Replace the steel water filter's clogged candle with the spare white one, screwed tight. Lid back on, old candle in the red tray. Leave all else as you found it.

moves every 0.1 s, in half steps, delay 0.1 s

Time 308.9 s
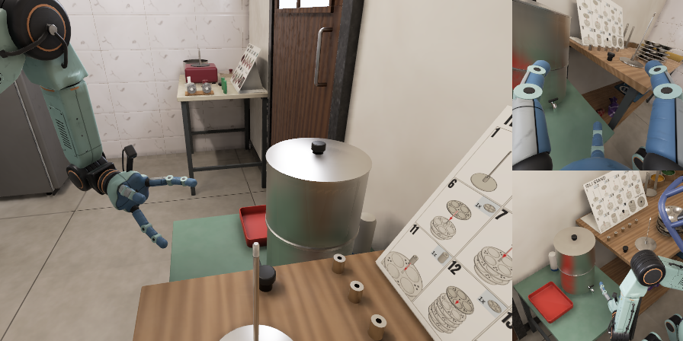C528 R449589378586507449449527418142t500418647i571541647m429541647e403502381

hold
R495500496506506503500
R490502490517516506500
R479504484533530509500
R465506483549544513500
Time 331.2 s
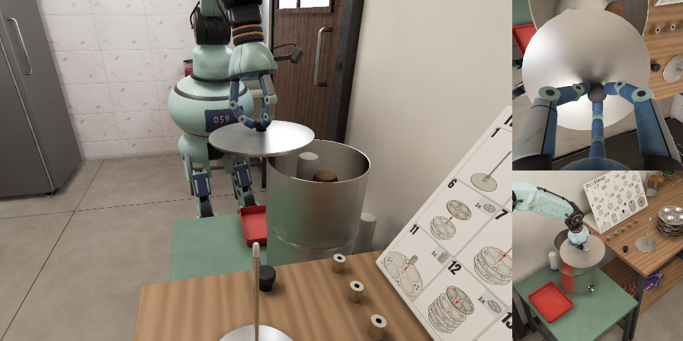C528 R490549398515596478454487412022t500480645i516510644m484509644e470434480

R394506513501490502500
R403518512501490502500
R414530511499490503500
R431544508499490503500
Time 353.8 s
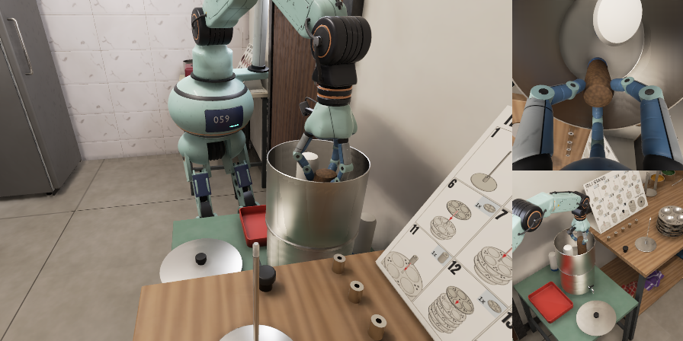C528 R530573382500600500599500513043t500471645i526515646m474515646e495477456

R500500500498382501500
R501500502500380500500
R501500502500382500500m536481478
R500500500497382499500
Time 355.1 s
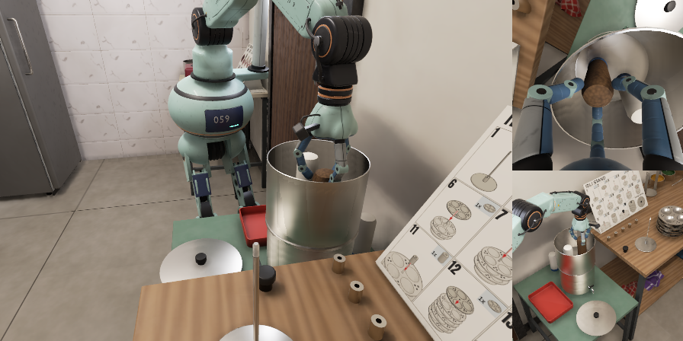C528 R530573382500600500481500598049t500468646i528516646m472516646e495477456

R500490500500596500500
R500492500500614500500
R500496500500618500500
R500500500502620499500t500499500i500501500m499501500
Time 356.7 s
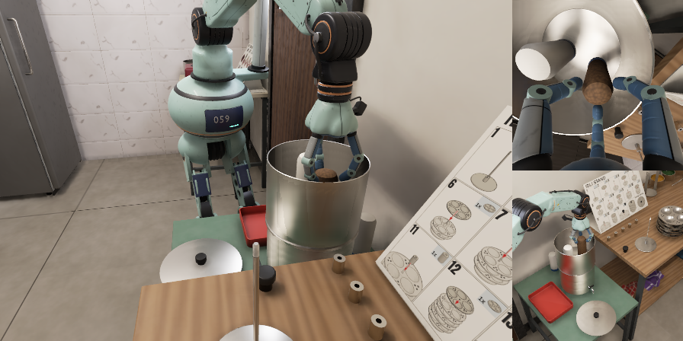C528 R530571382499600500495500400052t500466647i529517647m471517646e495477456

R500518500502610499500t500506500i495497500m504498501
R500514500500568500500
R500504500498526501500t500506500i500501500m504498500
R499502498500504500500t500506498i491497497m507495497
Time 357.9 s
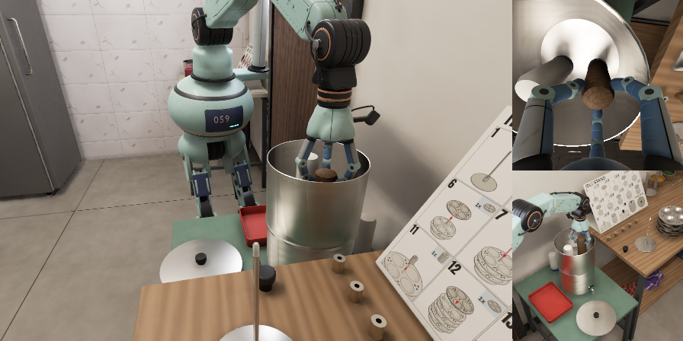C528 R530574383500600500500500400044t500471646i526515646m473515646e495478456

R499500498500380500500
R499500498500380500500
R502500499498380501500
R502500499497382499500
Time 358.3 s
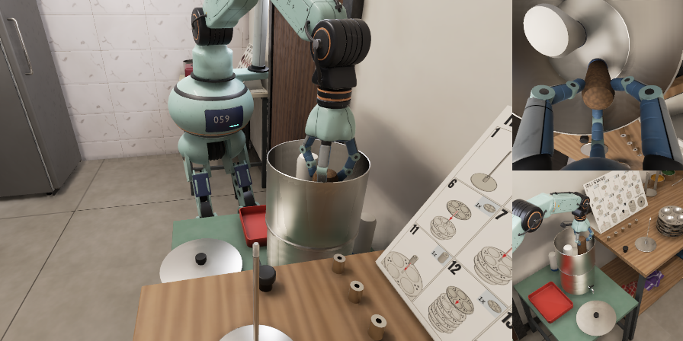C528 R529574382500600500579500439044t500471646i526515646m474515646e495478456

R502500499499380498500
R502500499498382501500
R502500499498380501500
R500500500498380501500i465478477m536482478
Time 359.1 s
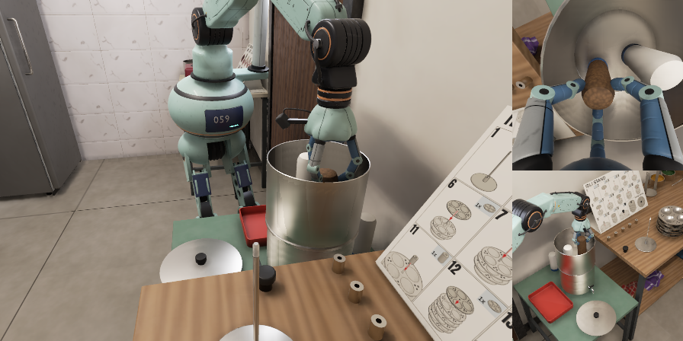C528 R530574382500600500542500591044t500471646i526515646m474515646e495478456

R499494503499390498500
R499494503499432498500
hold
hold
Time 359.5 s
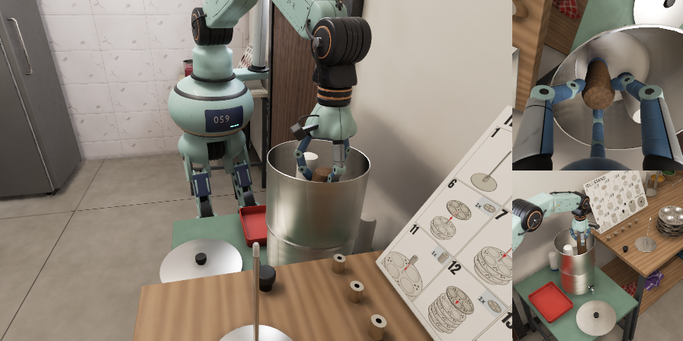C528 R530573382500600500479500598044t500471646i527514646m474516646e495477456

R500500500500500500500
R500498500
R500486500
R500470500
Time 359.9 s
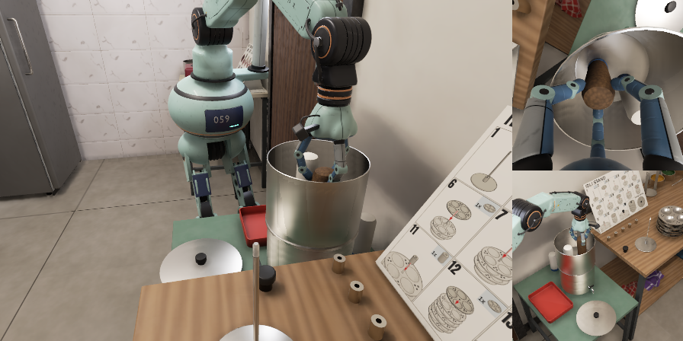C528 R530572382500600500478500598044t500471646i527514646m474516646e495476456

R500450500
R498430501
R500404500
R499388503
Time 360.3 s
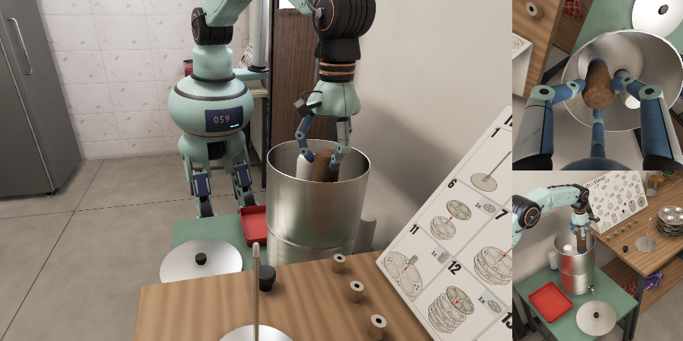C528 R530557382500600499479501598044t500471646i527514646m474516646e494470459

R499382503
R499388505502502499500
R497406518502508499500
R493424536501518502500
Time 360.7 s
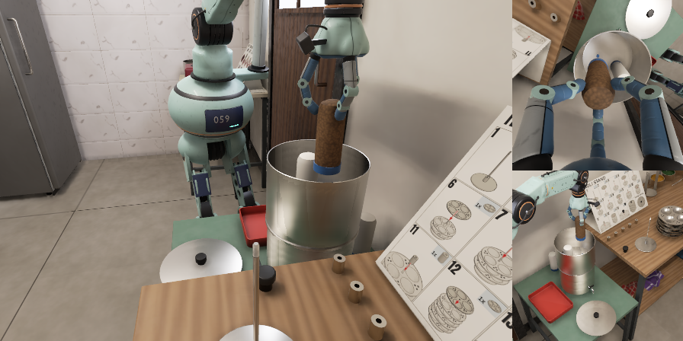C528 R529534384501600500481501598044t500471646i527514646m474516646e492461463

R489450564501532502500
R485472585502542499500
R481486603502550499500
R482496612503556501500
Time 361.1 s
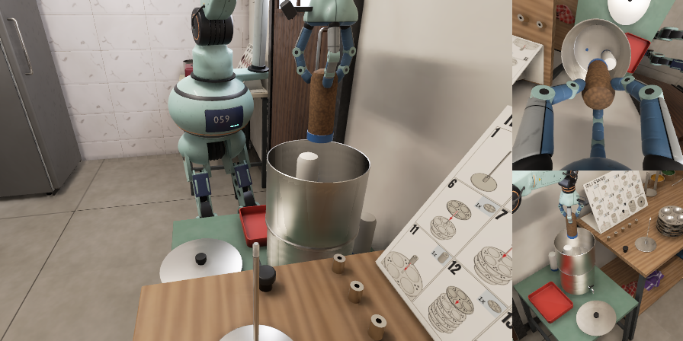C528 R526526404501600499517500599044t500471646i527514646m474516646e487442477

R480500618503560501500
R481502615503558501500
R482508608503556501500
R483520598503556501500i464479478m536482478
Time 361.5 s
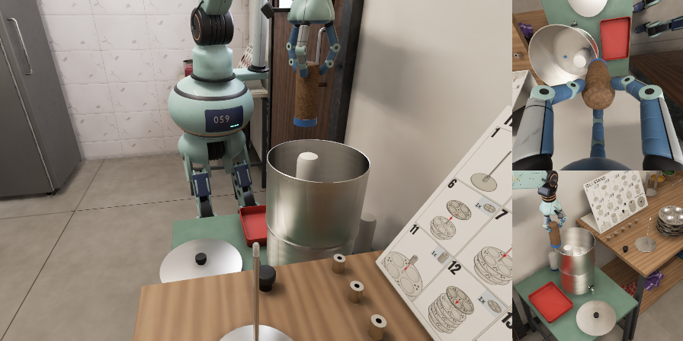C528 R522528429500600499557500582044t500471646i527514646m474516646e481428495

R486532584503552501500
R490544571502548499500
R492558558502546499500
R491570544503544501500
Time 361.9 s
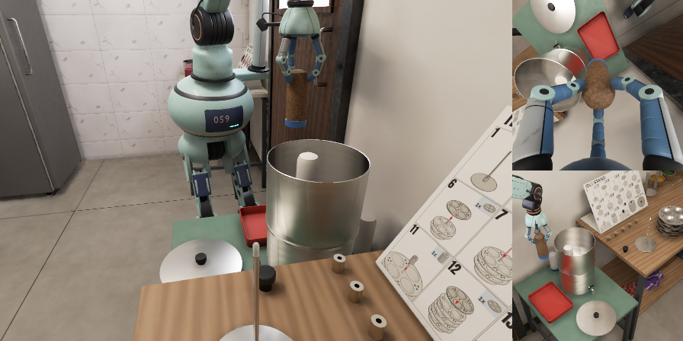C528 R520537442501600499580500560044t500472646i527514646m475516646e478424502

R495586531501542502500
R497596518500538500500
R499606510502538499500
R499612503500536500500
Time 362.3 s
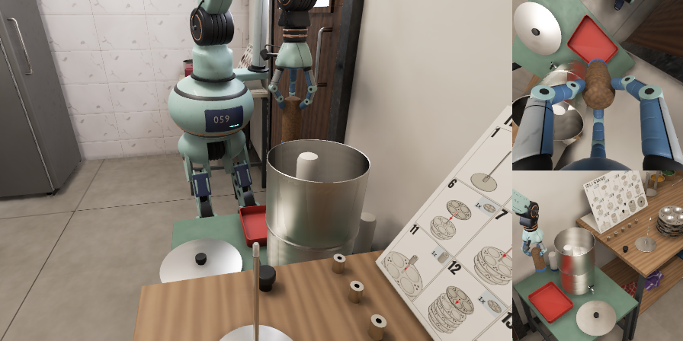C528 R519561447500600500596500529044t500472646i528514646m475517646e485429494

R500614500500534500500
R499616503500536500500
R499614503500536500500
R500612500499532498500i463480477
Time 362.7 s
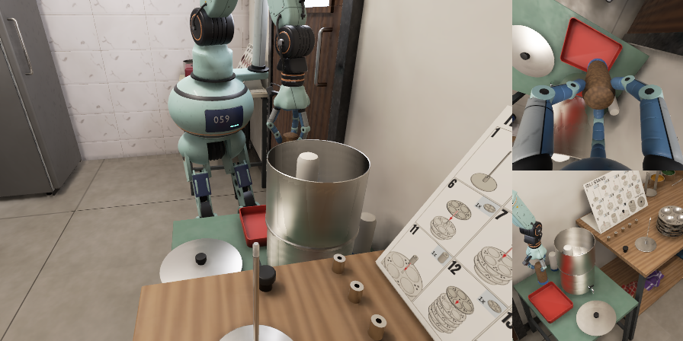C528 R519587448500600501600500503044t500472646i528514646m475517646e495443480

R500616500499526498500
R500614500500518500500
R500600500
R502584499497502499500
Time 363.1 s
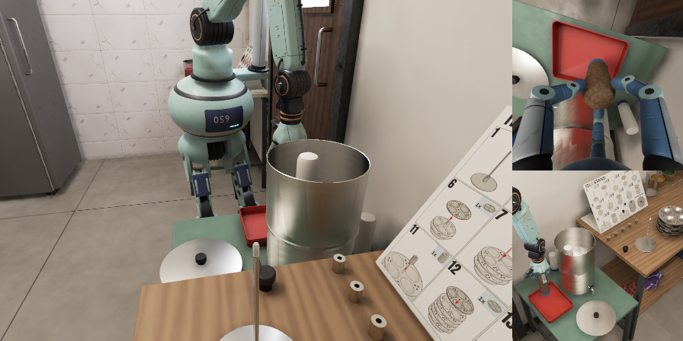C528 R519611448500600501600500492044t500472646i528514646m475517646e503462468

R502558499
R500540500
R499528498500500500500
R499522498
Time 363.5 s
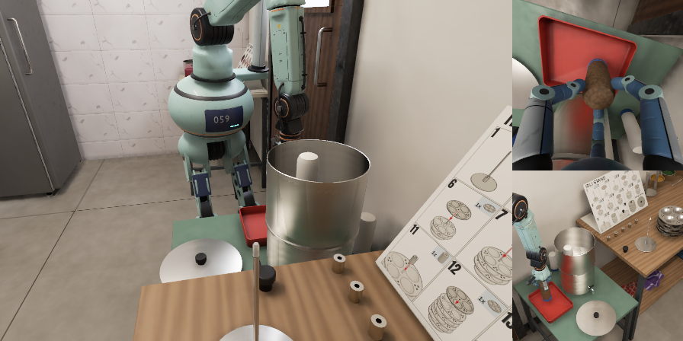C528 R519619448500600500600500492044t500472646i528514646m475517646e506471465

R500520500
R500516500
R500510500t501528486i462481476m535480478
hold
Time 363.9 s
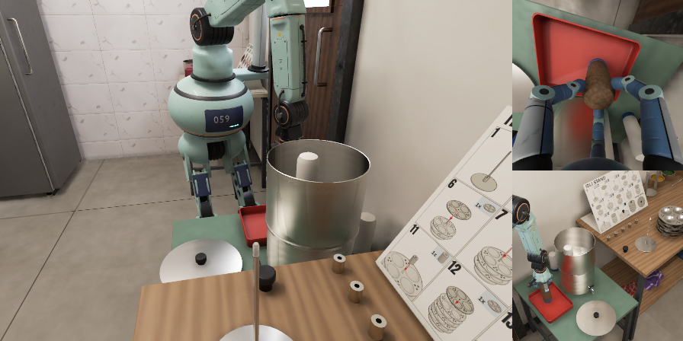C528 R519622448500600500600500492044t500472646i527515646m475517646e506474463

hold
R500500500
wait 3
R500498500
hold
hold
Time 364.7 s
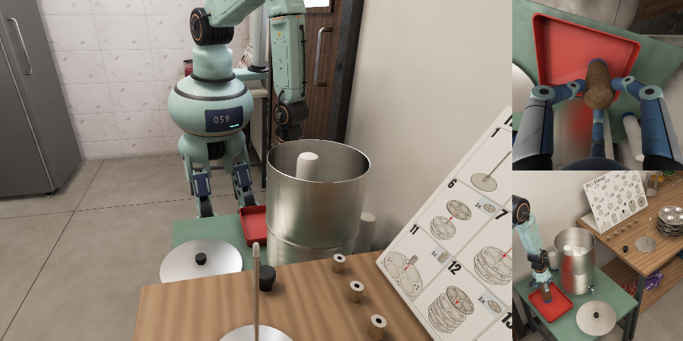C528 R519622448500600500600500492044t500472646i527515646m475516646e506474464

Rt501527487i463480477m535481478
Rt501526488i464481479m533482480
R500500500t500513496i481490493m518490493
Rt500499500i500500501m500500501
Rt500498500i502501500m498501500
R500502500t500497500i503502500m498502500
hold
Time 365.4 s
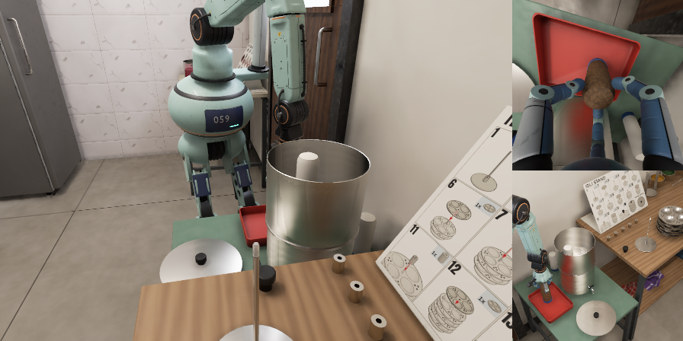C528 R519622448500600500600500492049t500469646i529516647m472517647e506474464

hold
hold
hold
R500486500t500494500i504502500m494503500
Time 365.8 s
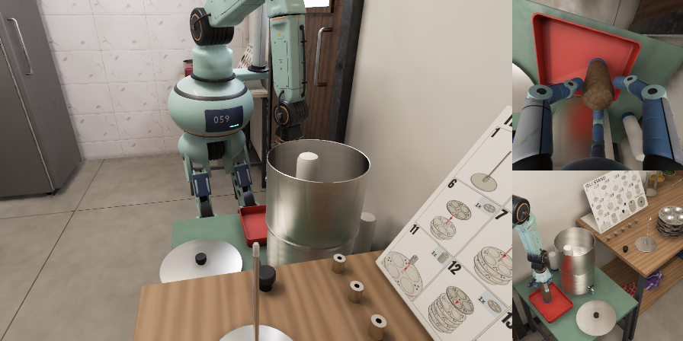C528 R519622448500600500600500492052t500468646i530517647m471518647e506474464

R501466502t500493500i504503500m493503500
R504440500m494502500
R511416498t500497500m498500500
R533420490
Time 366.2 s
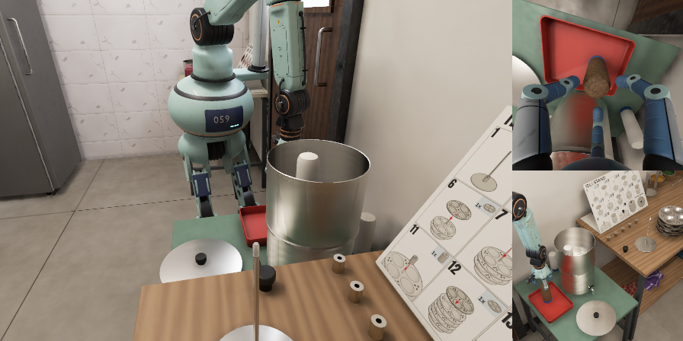C528 R520610447501600500600499492064t500461646i534520647m465521647e504463468

R564448479
R595472468
R609488464
R612496462
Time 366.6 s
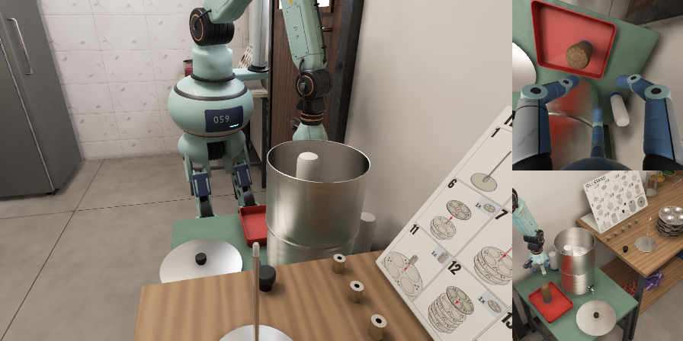C528 R539602441500600500600500492064t500461646i534520647m465520647e509462473

R606498459
R591498454
R571500452
R553502448
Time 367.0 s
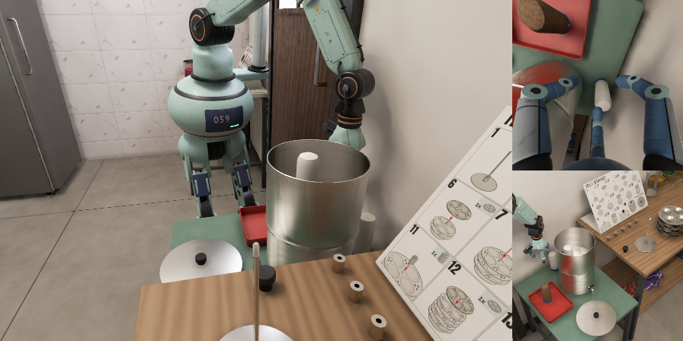C528 R558602432499600500600501492064t500461646i534520647m465520647e517473472

R541502444
R535502440499498498500
R533502437
R528504444
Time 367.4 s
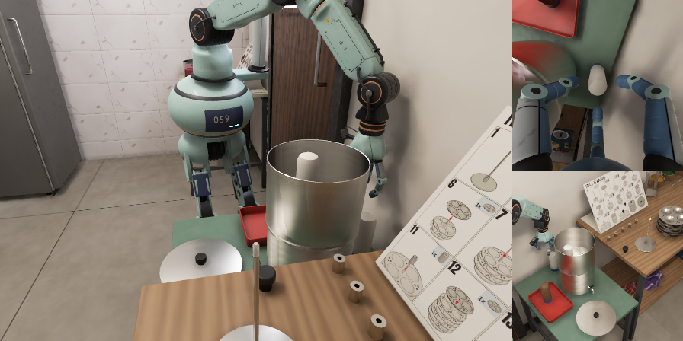C528 R567602419500600500600500492064t500461646i534520647m465520647e519485469

R522504457499500498500
R513502474
hold
hold
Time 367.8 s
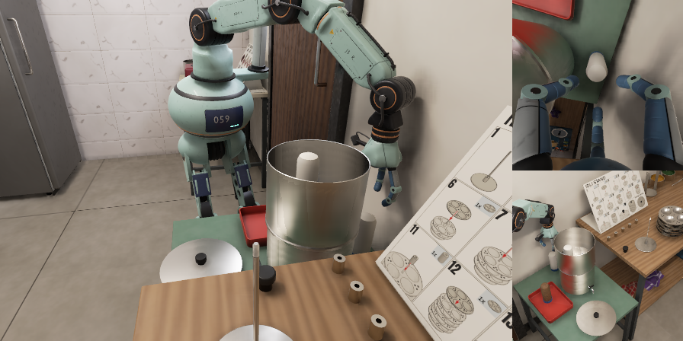C528 R570603413500600500600500492064t500461646i534520647m465520647e519492467

hold
hold
hold
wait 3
R498516501
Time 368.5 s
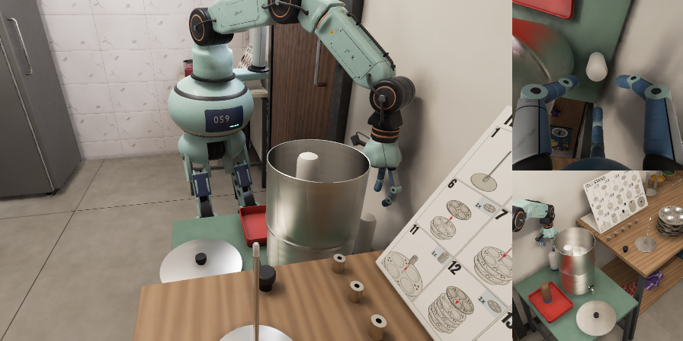C528 R570603413500600500600500492064t500461646i534520647m465520647e519492467

R498536504
R498550504
R497554502i499499500m501499500
R497548502t500504500i494496499m506496499
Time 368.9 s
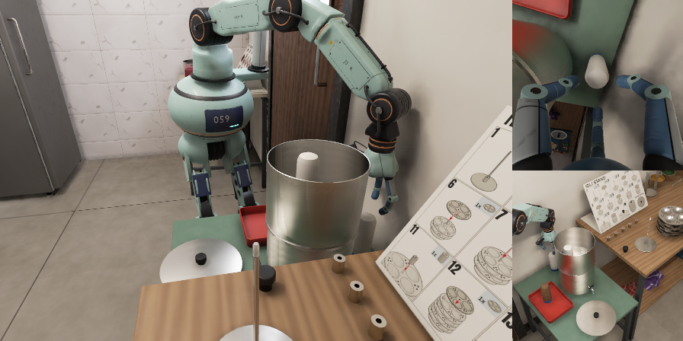C528 R569612414500600500600500492064t500461646i534520647m466520647e520499466

R498536501t500500501i499499500m501499500
R500530500t500505499i493496498m507496498
R500530500t500499500i502501500m499501500
R500528500
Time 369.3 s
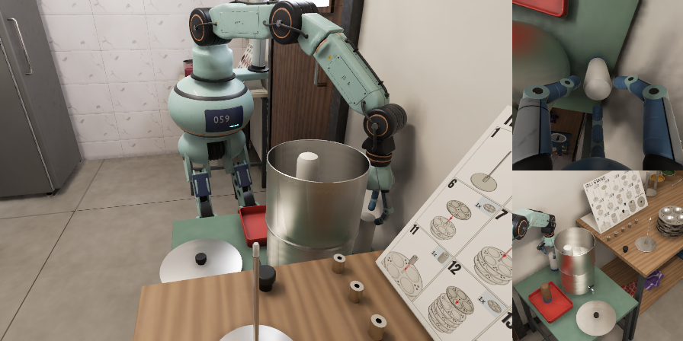C528 R569620414500600500600500492054t500464646i529517646m470517646e520505466

R500524500m497502501
R500514500
hold
hold
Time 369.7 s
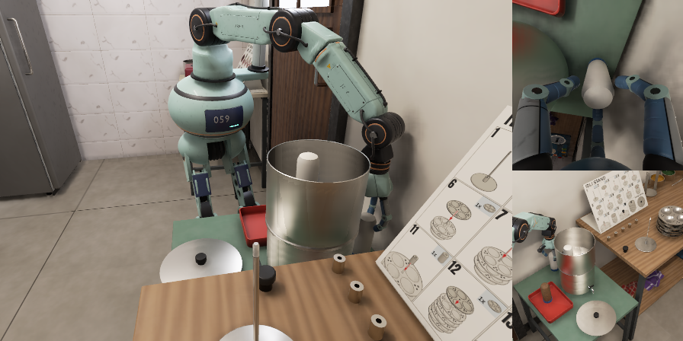C528 R569623414500600500600500492060t500462646i533519646m468519646e520509466

R500500500t500506500i495497500m505497500
Rt500512500i490494500m510494500
hold
Rt500503499i495497499m505497499
Rt500512494i483490492m518490491
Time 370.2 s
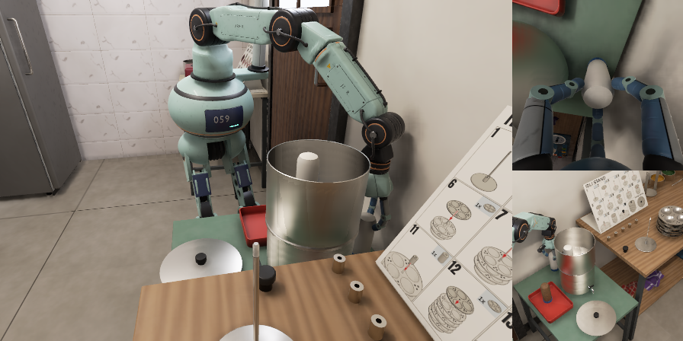C528 R569623414500600500600500492047t500469647i528516647m472516647e520509466

Rt500523489i470483483m531482482
Rt500528486i465481478m535480477
Ri466482479m534480479
Rt500527487
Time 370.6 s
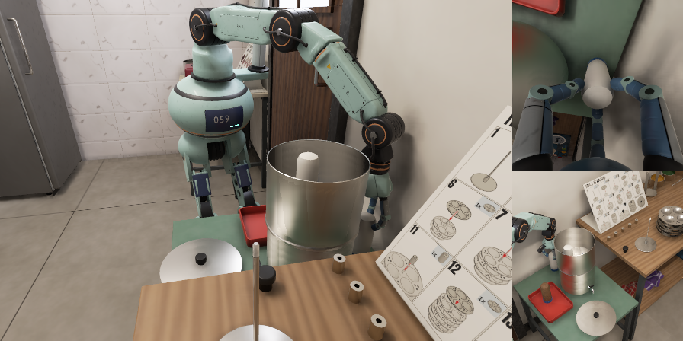C528 R569623414500600500600500492044t500471645i526514646m474515646e520509466

hold
Rt500526488
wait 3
R500498500
hold
hold
R498478501
R498456504
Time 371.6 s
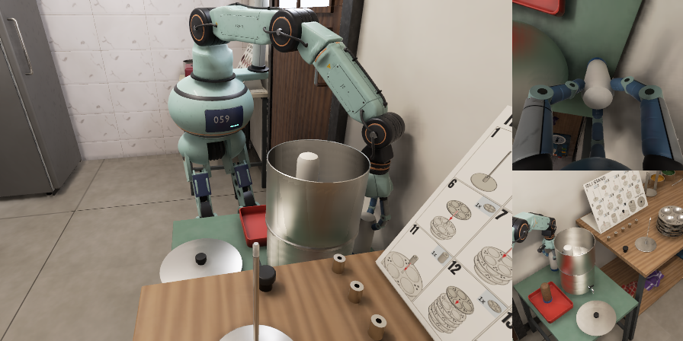C528 R568622414500600500600500492044t500471645i526515646m474515646e520507466

R491440517
R484432532
R476420551
R471412565
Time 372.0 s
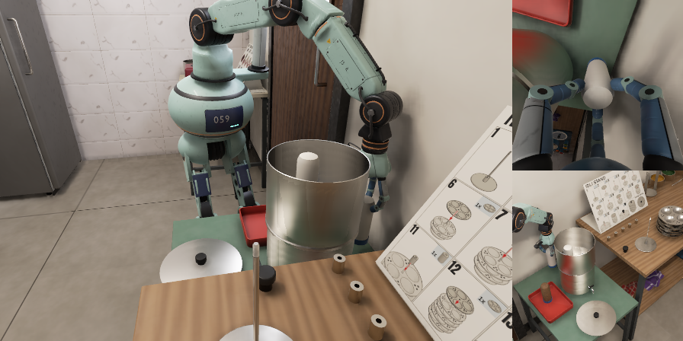C528 R565605422501600499600499492044t500471645i526515646m474515646e519486468

R470406568501496502500
R472404563501492502500
R476398551503480501500
R483394535503468501500
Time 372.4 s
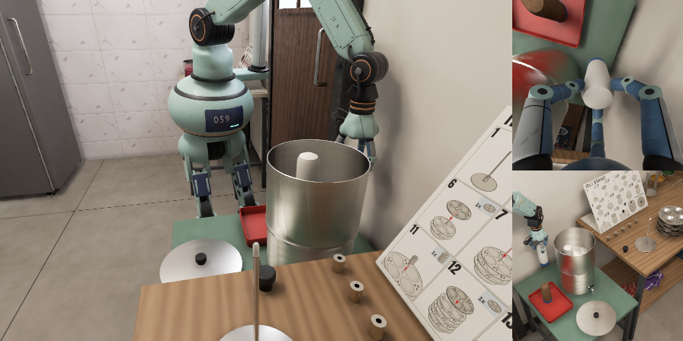C528 R560586433501600499600499500044t500471645i526515646m474515646e513462477

R491388521501454502500
R496386509502444503500
R499380503501438502500
R499380498501438502500
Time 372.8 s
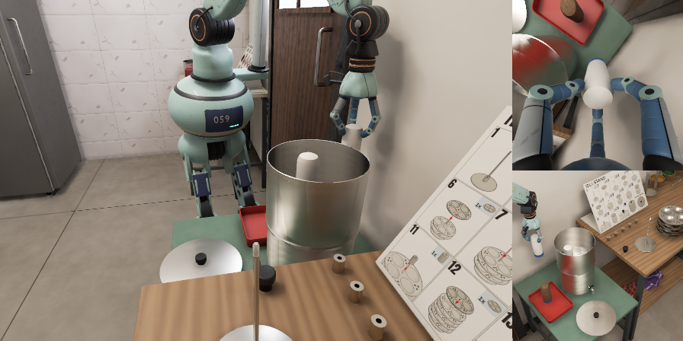C528 R558561436501600500592499538044t500471645i526515646m474515646e506447485

R496386493501438502500
R493396488500440500500
R488410475500442500500
R481422463501444502500
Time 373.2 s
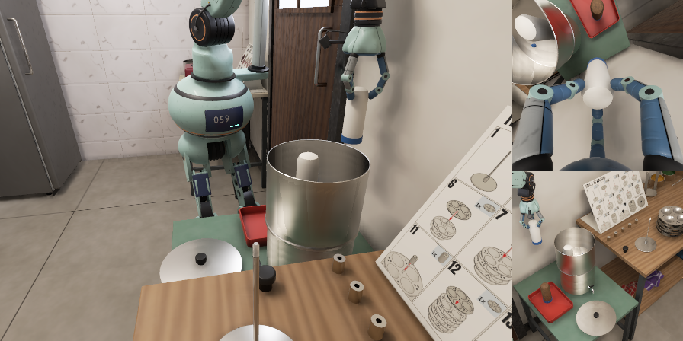C528 R556536432500600500562500578044t500471645i526515646m474515646e499439489

R474438451501448502500
R469450439500450500500
R462466427500452500500
R455478415498456501500
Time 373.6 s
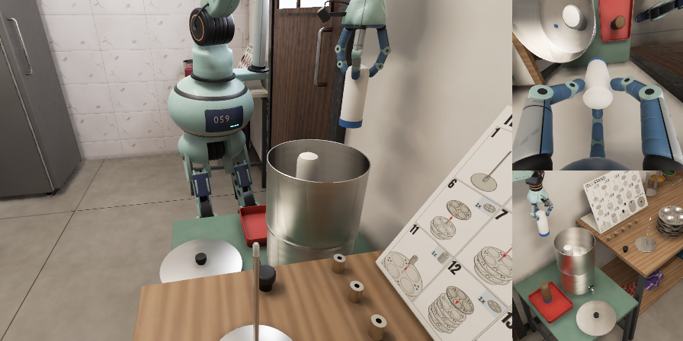C528 R549527418500600501529499596044t500471645i526515646m474515646e496440485

R449488405498458501500
R446496399498458501500
R445502398497458499500
R447506401499460498500
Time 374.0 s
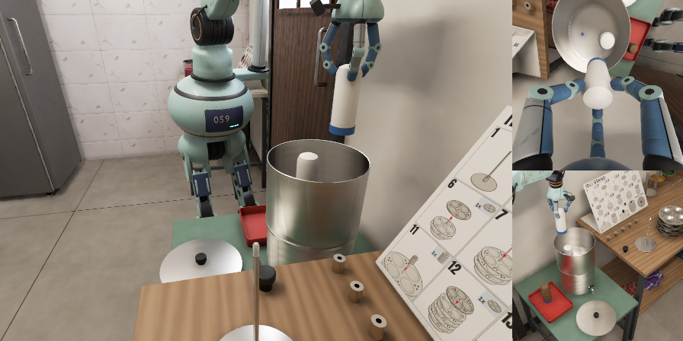C528 R538526398500600500502500600044t500471645i526515646m474515646e494450473

R457518418500468500500
R468534437498476501500
R480550458498484501500
R488560475498490501500
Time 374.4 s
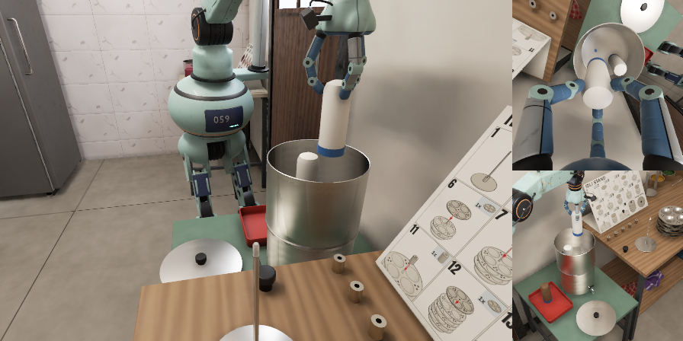C528 R531533384500600501482499598044t500471645i526515646m474515646e493463462

R493570488497494499500
R498580497
R500584500
R502586499
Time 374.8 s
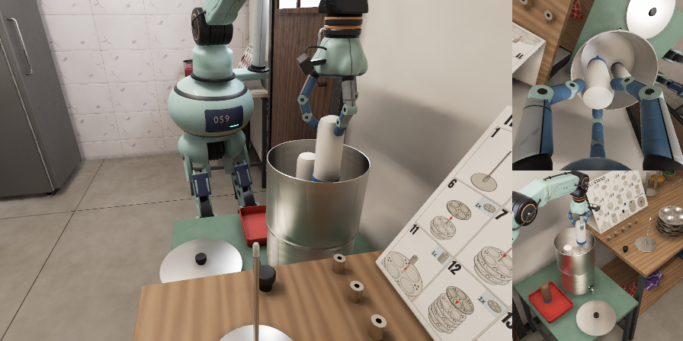C528 R530550382500600500479500598044t500471645i526515646m474515646e494468459

R500584500500498500500i466482479m534480478
R500576500
R500558500
R500538500
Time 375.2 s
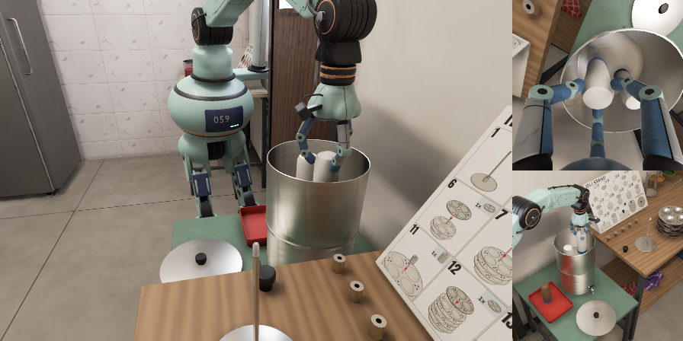C528 R530567382500600501479499598044t500471645i526515646m474515646e495475457

R500516500
hold
hold
hold
R501502502
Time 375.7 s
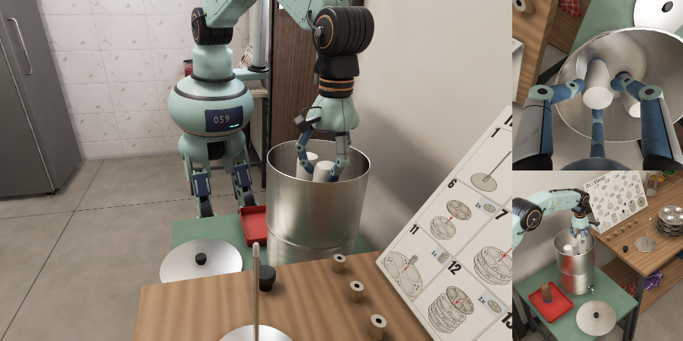C528 R530569382500600500479500598044t500471645i526515646m474515646e495476456

R500504504
R500506504
R501506502
R500508500
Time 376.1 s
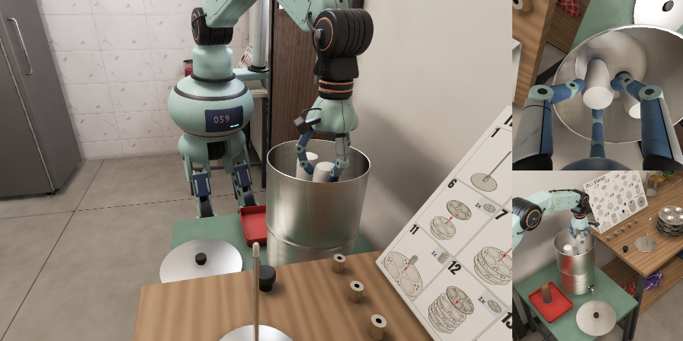C528 R530571383500600500479500598044t500471645i526515646m474515646e495476456

R500508500
R500498500
hold
hold
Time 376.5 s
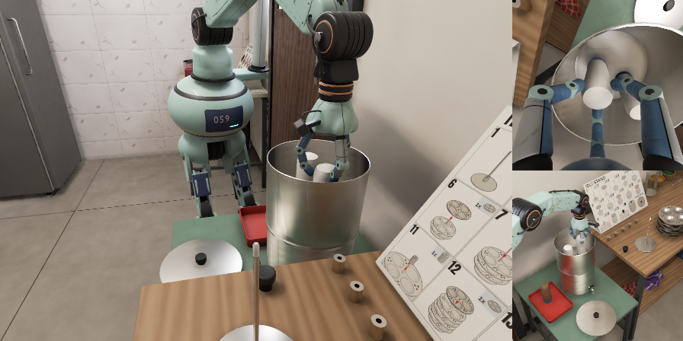C528 R530571383500600500479500598044t500471645i526515645m473515646e495476456

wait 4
R498500501
R498504501
R500506500
hold
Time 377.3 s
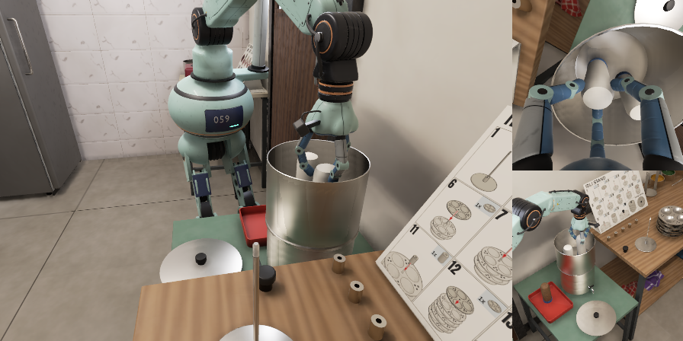C528 R530571383500600500479500598044t500471645i526515645m473515646e495476456

hold
R500504500t500525489m535481478
R500502500
R500500500
hold
R497498499
hold
R499500498
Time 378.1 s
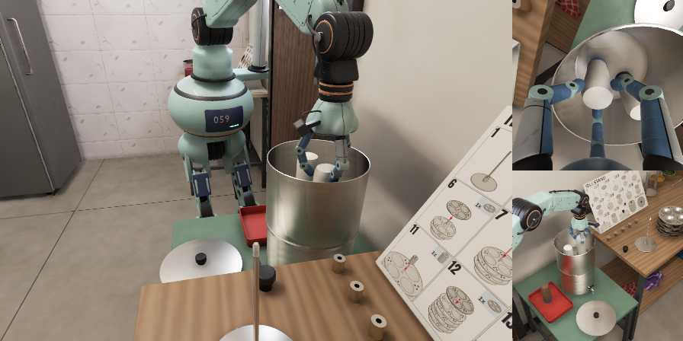C528 R530571383500600500479500598044t500471645i526515645m474515646e495476456

R502502499
R500504500
R500504500
R500504500
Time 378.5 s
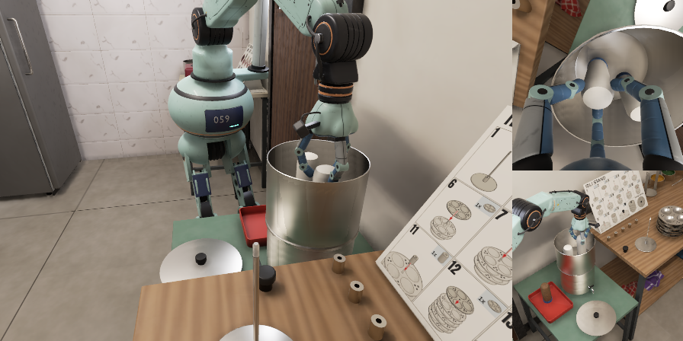C528 R530572383500600500479500598044t500471645i526515645m474515646e495477456

R500504500
R501504502
R500504500
R500504500
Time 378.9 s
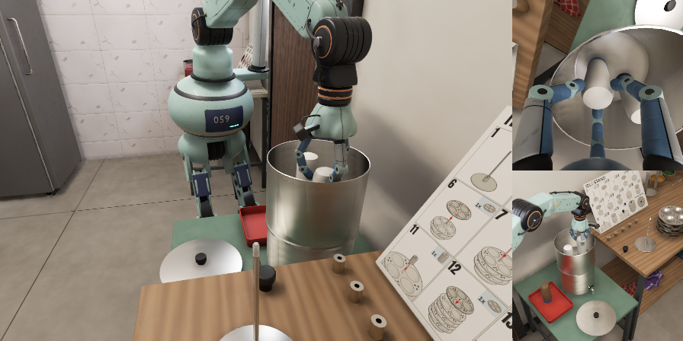C528 R530573382500600500479500598044t500470646i526514645m474514646e495477456

R501504502498500501500
R501506502
hold
R500506500
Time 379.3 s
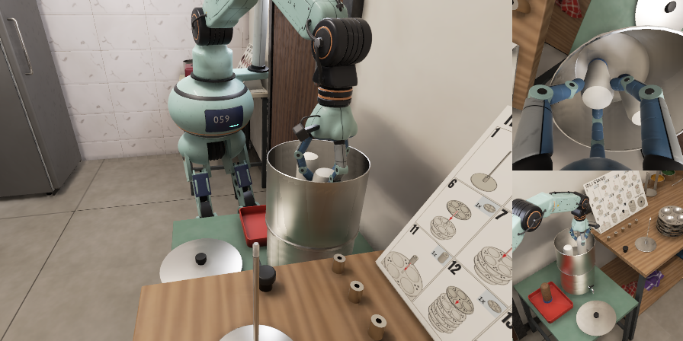C528 R530574382499600499479500598044t500470646i526514645m474515645e496477456

hold
hold
R500504500503500501500
R500500500500500500500
R500500500
